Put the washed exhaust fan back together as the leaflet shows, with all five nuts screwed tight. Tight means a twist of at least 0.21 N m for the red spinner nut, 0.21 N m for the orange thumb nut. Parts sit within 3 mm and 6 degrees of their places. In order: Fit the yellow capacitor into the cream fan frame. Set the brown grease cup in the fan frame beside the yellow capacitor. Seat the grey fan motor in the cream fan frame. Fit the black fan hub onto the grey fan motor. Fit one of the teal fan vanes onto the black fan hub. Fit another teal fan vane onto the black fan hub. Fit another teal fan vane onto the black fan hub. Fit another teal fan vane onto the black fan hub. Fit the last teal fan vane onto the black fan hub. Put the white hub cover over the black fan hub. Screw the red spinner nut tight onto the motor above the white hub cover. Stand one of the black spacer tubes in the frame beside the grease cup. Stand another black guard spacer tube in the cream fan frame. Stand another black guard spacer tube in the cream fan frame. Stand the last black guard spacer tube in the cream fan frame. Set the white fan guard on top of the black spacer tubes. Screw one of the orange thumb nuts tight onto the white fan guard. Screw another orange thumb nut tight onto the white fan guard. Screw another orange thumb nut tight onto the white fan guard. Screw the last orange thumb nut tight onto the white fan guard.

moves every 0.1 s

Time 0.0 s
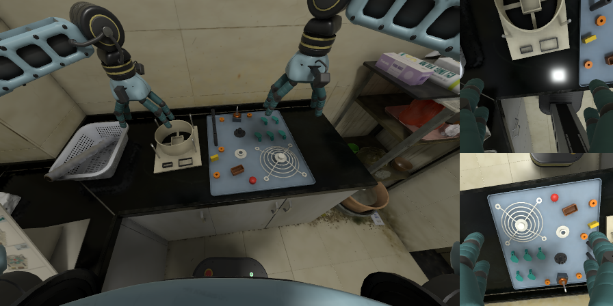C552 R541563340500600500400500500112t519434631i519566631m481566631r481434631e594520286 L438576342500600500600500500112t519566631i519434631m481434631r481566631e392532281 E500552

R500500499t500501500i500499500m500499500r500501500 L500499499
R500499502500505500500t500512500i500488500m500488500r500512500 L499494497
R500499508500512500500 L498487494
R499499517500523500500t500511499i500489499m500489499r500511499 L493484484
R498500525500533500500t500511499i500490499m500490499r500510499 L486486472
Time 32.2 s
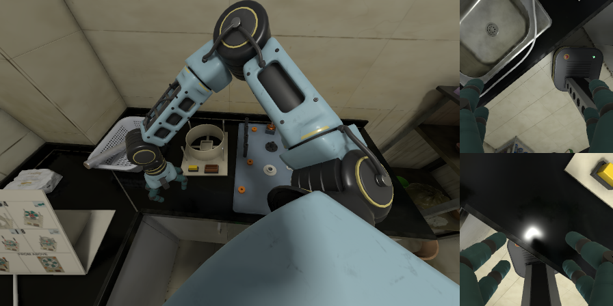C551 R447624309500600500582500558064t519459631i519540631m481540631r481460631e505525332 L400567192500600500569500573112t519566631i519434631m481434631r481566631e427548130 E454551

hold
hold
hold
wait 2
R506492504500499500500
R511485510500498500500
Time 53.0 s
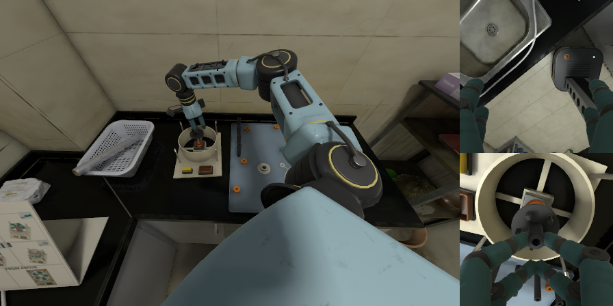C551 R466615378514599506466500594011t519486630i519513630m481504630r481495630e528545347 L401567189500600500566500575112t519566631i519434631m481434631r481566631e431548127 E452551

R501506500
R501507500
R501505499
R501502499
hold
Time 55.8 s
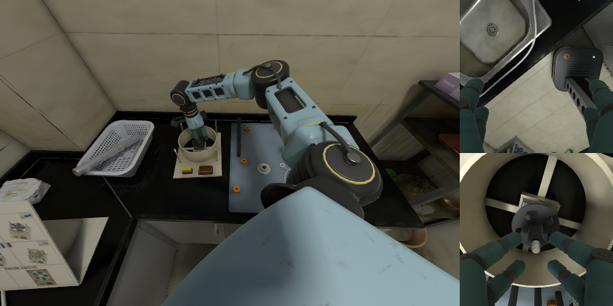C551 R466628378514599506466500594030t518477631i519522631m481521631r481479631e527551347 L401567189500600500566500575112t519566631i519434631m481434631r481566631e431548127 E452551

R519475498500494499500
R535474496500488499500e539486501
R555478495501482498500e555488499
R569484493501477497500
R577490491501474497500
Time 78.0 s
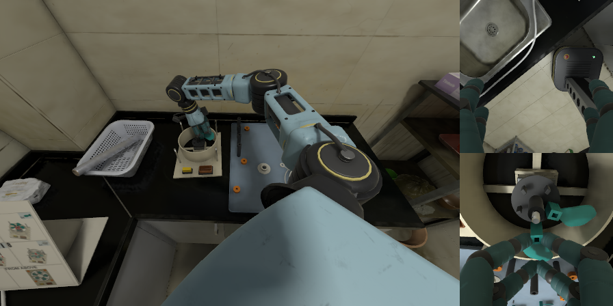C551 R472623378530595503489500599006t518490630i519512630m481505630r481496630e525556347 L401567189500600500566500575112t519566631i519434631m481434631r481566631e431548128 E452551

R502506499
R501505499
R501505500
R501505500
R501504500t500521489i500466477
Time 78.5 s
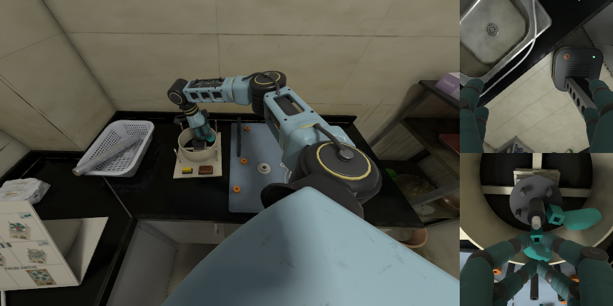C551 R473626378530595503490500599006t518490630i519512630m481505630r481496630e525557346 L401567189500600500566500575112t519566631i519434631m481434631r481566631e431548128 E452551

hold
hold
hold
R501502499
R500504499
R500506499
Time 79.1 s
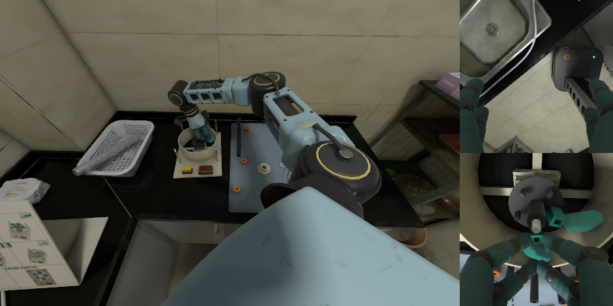C551 R472627378530595503489500599006t518489630i519512630m481505630r481496630e525557346 L401567189500600500566500575112t519566631i519434631m481434631r481566631e431548128 E452551

R500507499
R501505500
hold
hold
hold
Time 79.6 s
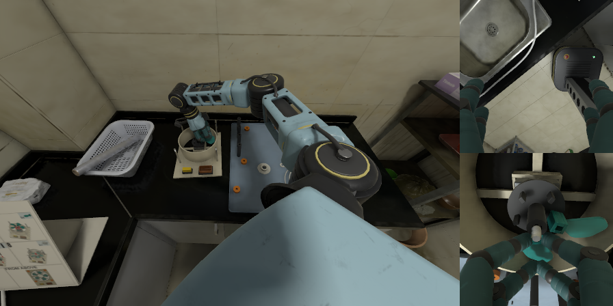C551 R472629378530595503489500599006t518489630i519512630m481505630r481496630e524558346 L401567189500600500566500575112t519566631i519434631m481434631r481566631e431548128 E452551

Rt500511495i500481491m500483490r500517490
Rt500499500i500499500m500501500r500501500
Rt500498500i500502500m500502500r500498500
Rt500496500i500504500m500504500r500496500
Rt500494500i500507500m500509500r500489500
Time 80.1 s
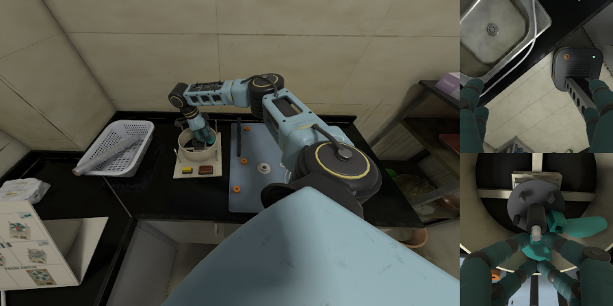C551 R472629378530595503489500599013t518486630i519515631m481509630r481492630e524558346 L401567189500600500566500575112t519566631i519434631m481434631r481566631e431548128 E452551

Rt500492500i500507500m500510500r500489500
Rt500497501i500503501
Rr500495500
R501494499i500499500
R502486500500499500500m500501501
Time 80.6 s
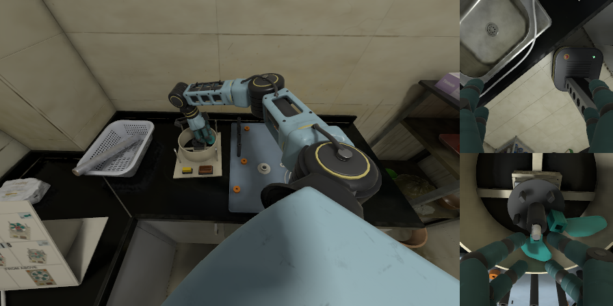C551 R472628378530595503489500599022t518481631i519519631m481518630r481482631e525558346 L401567189500600500566500575112t519566631i519434631m481434631r481566631e431548127 E452551

R511478501500496500500
R526475503500491500500
R544477507500484500500
R560481510500478500500e561486500
R571486512500474500500
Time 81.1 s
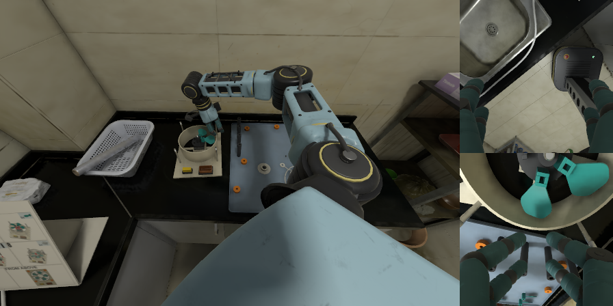C551 R488619381528596510469499595021t518481631i519519631m481519631r481481631e540553347 L401567188500600500566500575112t519566631i519434631m481434631r481566631e431548127 E452551

R577490513500472500500
R579494513499471499500
R580497513499471499500
R580499513500471499500
R580501513500471499500
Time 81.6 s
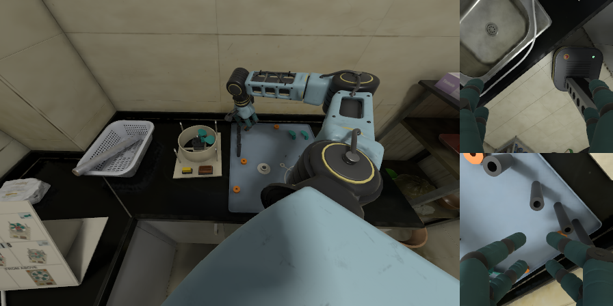C551 R522617387520596521431499573021t518481631i519519631m481519631r481481631e572552337 L401567189500600500566500575112t519566631i519434631m481434631r481566631e430548128 E452551

R580502513500471499500
R579504513500471499500e546505454
R579506513500471499500
R578508513500471499500
R578511513501472499500
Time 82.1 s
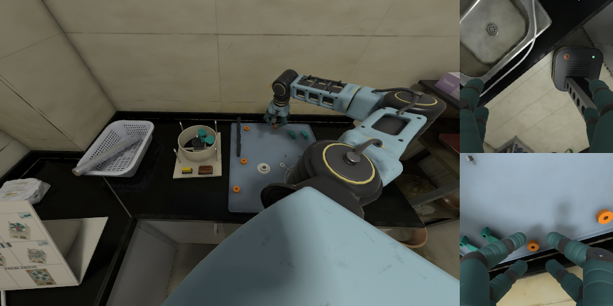C551 R556619394510596527407500536021t518481631i519519631m481519631r481481631e592554318 L401567189500600500566500575112t519566631i519434631m481434631r481566631e430548128 E452551

R577514513501472499500
R570518512501474499500
R560522510501478499500e506506488
R542524507501484499500
R524525504
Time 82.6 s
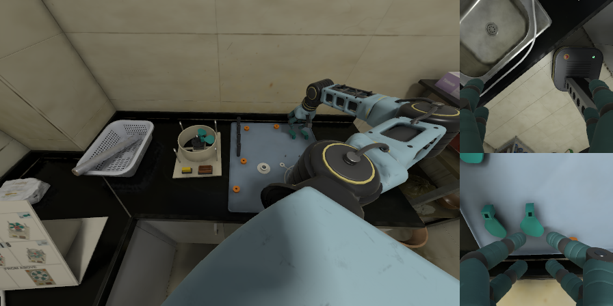C551 R581627398501596529400500505021t518481631i519519631m481519631r481481631e596555310 L401567189500600500566500575112t519566631i519434631m481434631r481566631e429548128 E452551

R509519502500496500500
R502511500
hold
hold
hold
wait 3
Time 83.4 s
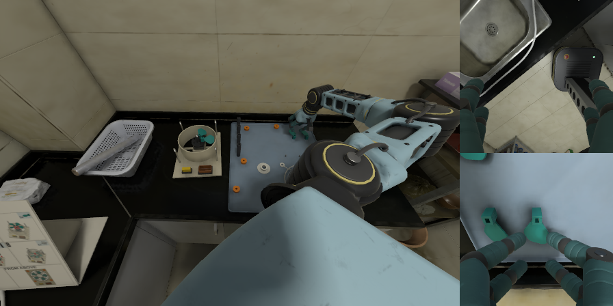C551 R583632399500596529400500502021t518481631i519519631m481519631r481481631e596555311 L401567189500600500566500575112t519566631i519434631m481434631r481566631e429548128 E452551

R498499500
hold
hold
hold
hold
R500504498
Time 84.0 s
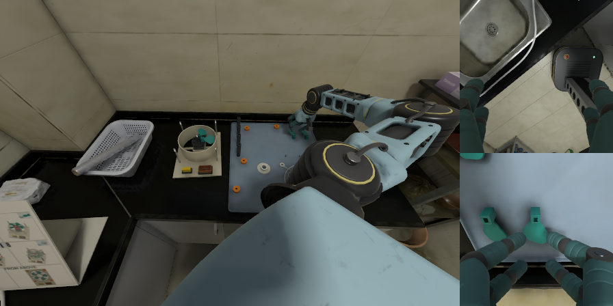C551 R583632399500596529400500502021t518481631i519519631m481519631r481481631e596555311 L401567189500600500566500575112t519566631i519434631m481434631r481566631e429548128 E452551

R500509497
R500517497
R500521498
R500519499
R500513499
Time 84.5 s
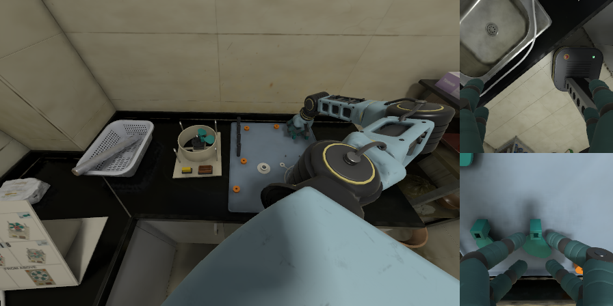C551 R583639398500596529400500502021t518481631i519519631m481519631r481481631e595556313 L401567189500600500566500575112t519566631i519434631m481434631r481566631e429548128 E452551

hold
hold
hold
Rt500505500i500495500m500494499r500504500
hold
R500500500t500505500m500494500
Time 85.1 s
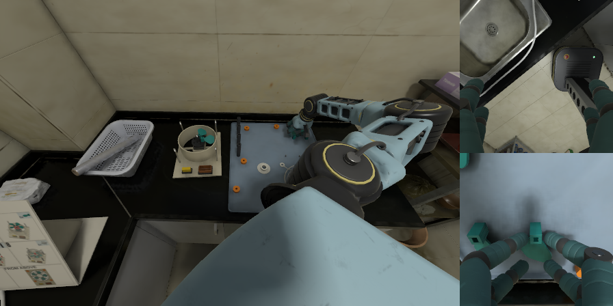C551 R583641398500596529400500502017t518484631i519517631m481516631r481483631e594556314 L401567189500600500566500575112t519566631i519434631m481434631r481566631e429548128 E452551

Rt500505500i500495500m500495500r500504500
Rt500505500i500495500m500496500r500504500
Rt500499500i500501500m500495500r500504500
Rm500495500r500504500
Ri500500499m500495500r500504500
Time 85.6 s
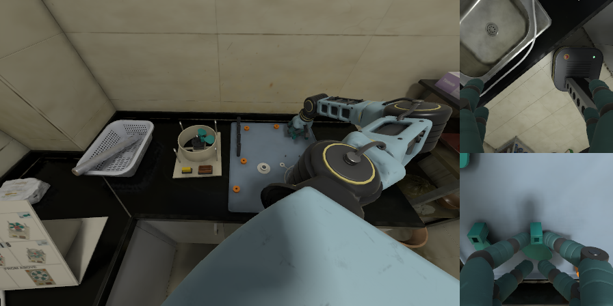C551 R583641398500596529400500502012t518486631i519514631m481508631r481489631e594556314 L401567189500600500566500575112t519566631i519434631m481434631r481566631e429548128 E452551

Rm500496500r500504501
Rr500504500
Rr500505500
Rt500506498i500492497m500492496r500508496
Rt500515493i500478490m500478487r500521488
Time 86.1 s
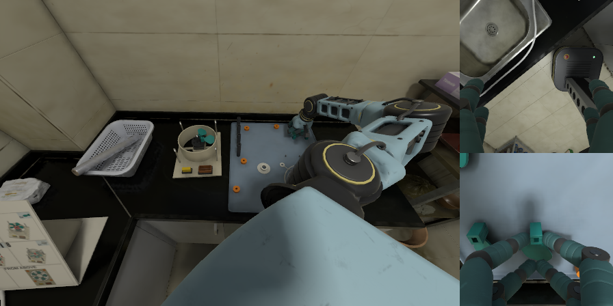C551 R583641398500596529400500502010t518487631i519513631m481506631r481493631e594556314 L401567189500600500566500575112t519566631i519434631m481434631r481566631e429548128 E452551

Rt500523488i500468481m500467477r500531478
R500497499t500523487i500466478m500466474r500533475
R500489499r500532476
R498480499
R490474498500498500500
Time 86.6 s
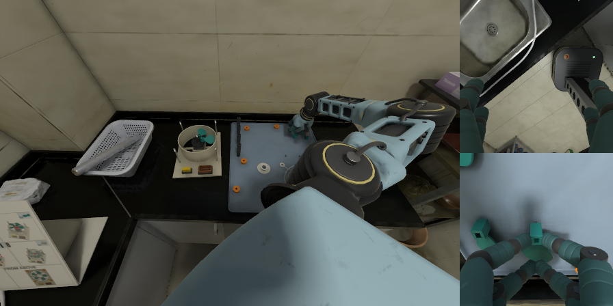C551 R582638398500596529400500502006t518489630i519512630m481504630r481494630e595556312 L401567189500600500566500575112t519566631i519434631m481434631r481566631e429548128 E452551

R480471497500495500500m500467475e504499492
R462471495500491500500
R447472494500488500500
R435475492500485500500
R429477491500483500500
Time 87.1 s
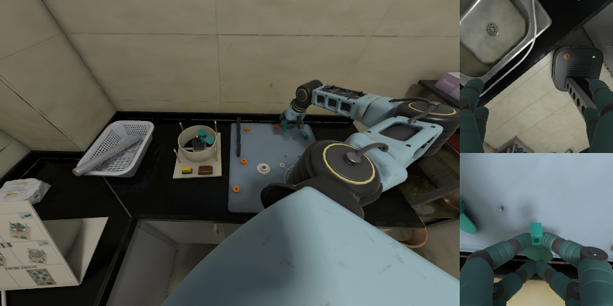C551 R565626396497596529401500488006t518489630i519512630m481504630r481494630e596555312 L401567189500600500566500575112t519566631i519434631m481434631r481566631e430548128 E452551

R425480490500482500500
R424482490500482500500e486500522
R424485490500482500500e482502526
R424486490500482501500
R424487490500482501500
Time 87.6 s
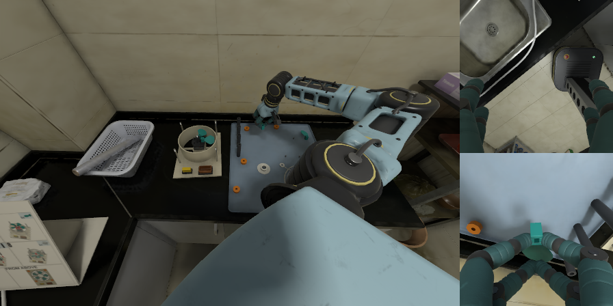C551 R532619392490595528407501462006t518489629i519512630m481504630r481494630e589554321 L401567189500600500566500575112t519566631i519434631m481434631r481566631e430548128 E452551

R423488490500483501500
R423489490500482501500
R423490490500482501500t500521489
R424491490500482501500
R424493490500482500500
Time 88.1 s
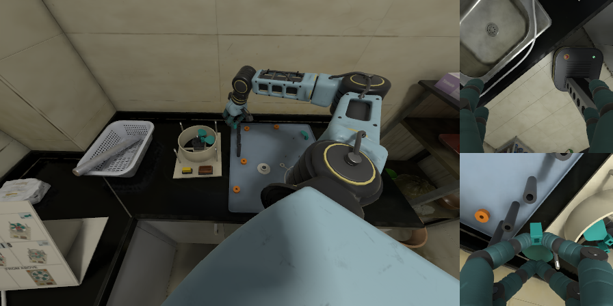C551 R502614388483596524419500441006t518489630i519512630m481504630r481494630e574552336 L401567189500600500566500575112t519566631i519434631m481434631r481566631e430548128 E452551

R423496490500482500500
R423498490500482501500
R425501490500483501500
R430504490500484501500e443498514 Le500501500
R442510492501486501500e450499509
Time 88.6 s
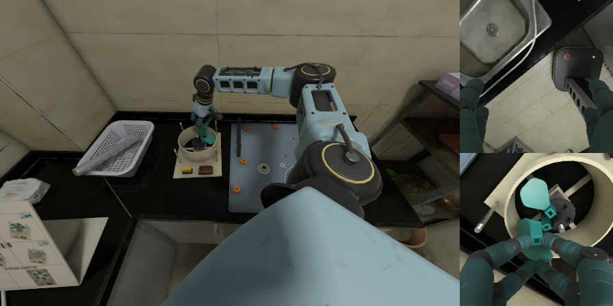C551 R468614384478596518438500422006t518489630i519512630m481504630r481494630e549551346 L401567189500600500566500575112t519566631i519434631m481434631r481566631e430548127 E452551

R456515494501489501500
R475518497
R490519499
R499514500
R501507500
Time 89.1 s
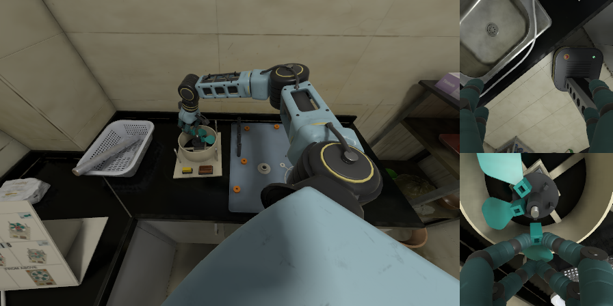C551 R453621382475596515448500415006t518489630i519512630m481504630r481494630e538553347 L401567189500600500566500575112t519566631i519434631m481434631r481566631e431547127 E452551

hold
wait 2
Ri500466477
hold
R502499500
hold
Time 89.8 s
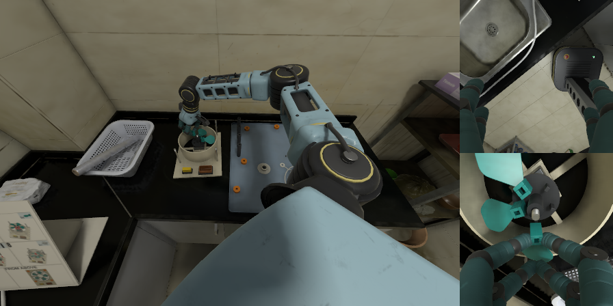C551 R453622382475596516448500415006t518489630i519511630m481504630r481494630e538553347 L401567189500600500566500575112t519566631i519434631m481434631r481566631e431547127 E452551

R502499499
hold
hold
hold
R500503500
R499506500500501500500
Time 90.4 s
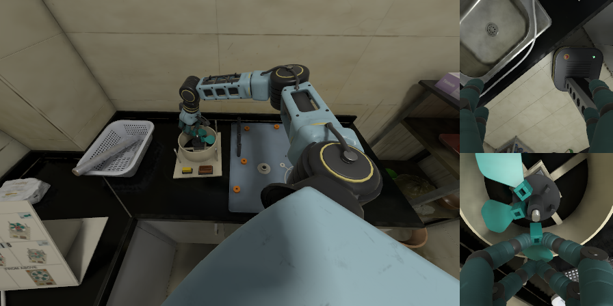C551 R454622382475596516448500415006t518489630i519511630m481504630r481494630e538553347 L401567189500600500566500575112t519566631i519434631m481434631r481566631e431547127 E452551

R499509499
R500509499
R501507500
R501505500
R501504500
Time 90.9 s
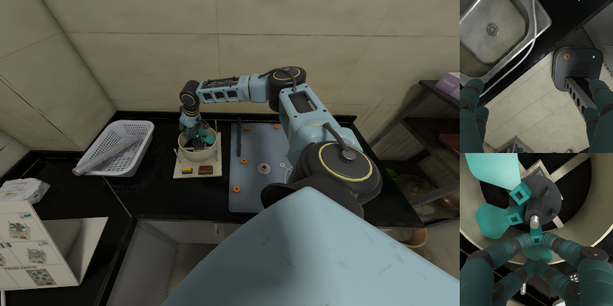C551 R453625382475596516447500415006t518489630i519511630m481504630r481494630e537554347 L401567189500600500566500575112t519566631i519434631m481434631r481566631e431547127 E452551

R501505499
hold
hold
hold
Rt501520490i499466476
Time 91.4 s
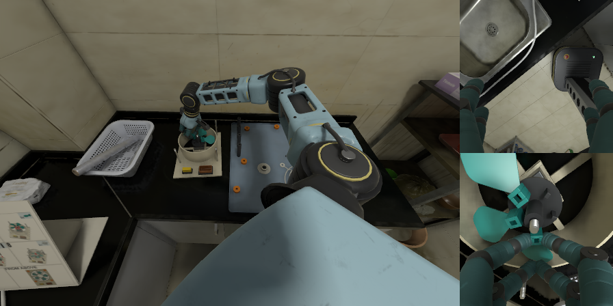C551 R453627382475596516447500415006t518489630i519511630m481504630r481494630e537555347 L401567189500600500566500575112t519566631i519434631m481434631r481566631e431547127 E452551

hold
R501500500
R501502500
R501505500
R501506499
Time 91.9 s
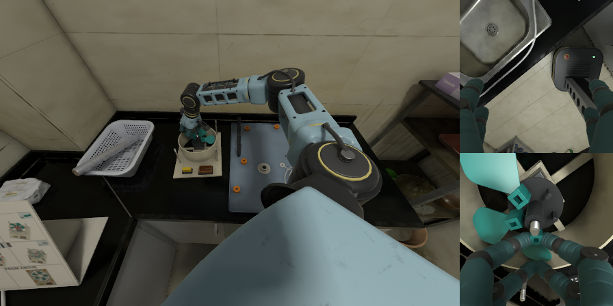C551 R453628382475596516447500415006t519489630i519511630m481504630r481494630e537555347 L401567189500600500566500575112t519566631i519434631m481434631r481566631e431547127 E452551

R501507499
hold
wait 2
Rt500516492i500474484m500474482r500525483
Rt500506498i500490496m500490495r500509495
Rt500499500i500501500m500501500r500499500
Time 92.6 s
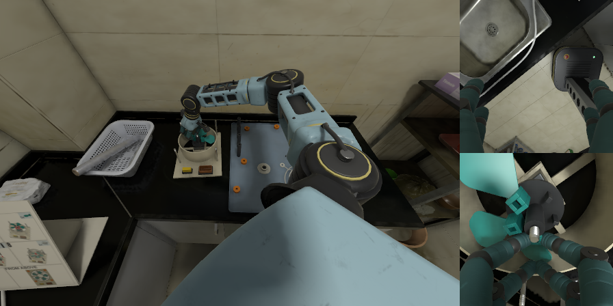C551 R453629382475596516447500415008t519488630i519511630m481504631r481493631e536556347 L401567189500600500566500575112t519566631i519434631m481434631r481566631e431547128 E452551

Rt500497500i500503500m500503500r500497500
Rt500495500i500505500m500505500r500496500
Rt500492500i500508500m500512500r500490500
Rt500494501i500507501
Rt500499501i500502501m500509500r500493500
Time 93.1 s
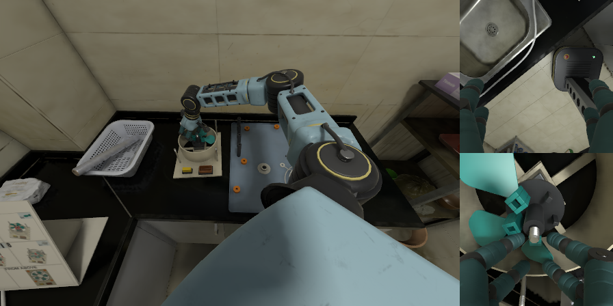C551 R453629382475596516447500415024t519479631i519520630m481516631r481484631e536556347 L401567189500600500566500575112t519566631i519434631m481434631r481566631e431547127 E452551

R501497499i500500501
R501489500r500498500
R502480500
R506473499500501500500
R513471498500503500500
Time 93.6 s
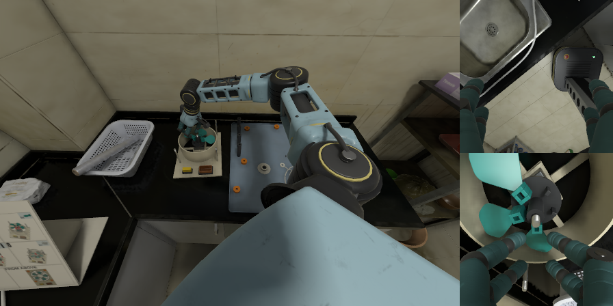C551 R454623382475595516446500416022t519481631i519519631m481519631r481481631e538554347 L401567189500600500566500575112t519566631i519434631m481434631r481566631e431547127 E452551

R528474496500506500500
R545479495500509500500
R562484494500512500500
R573488493499514500500
R579492492499516500500
